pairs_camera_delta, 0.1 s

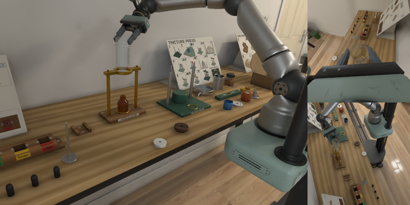R -121 -249 935, -45 79 -41, -86 -26 44, 57. Camera 1353, 6 -91 -42

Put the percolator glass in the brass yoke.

position x=+0 y=+5 z=+3 rotation rx=-0.1 ry=-0.1 rz=+0.0 grip=-10
